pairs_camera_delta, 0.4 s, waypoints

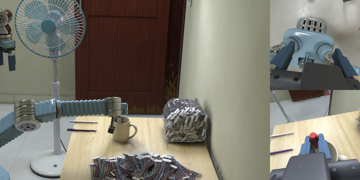R -72 92 1816, 6 12 99, 100 -2 -6, 19. L -595 -114 1913, -4 93 36, 72 28 -63, 94. Camera 1571, 4 -93 -36

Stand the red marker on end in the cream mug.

R: position x=+0 y=+7 z=+3 rotation rx=-0.1 ry=+0.0 rz=+0.0 grip=+21 | L: position x=+0 y=+0 z=+0 rotation rx=+0.0 ry=+0.0 rz=-0.1
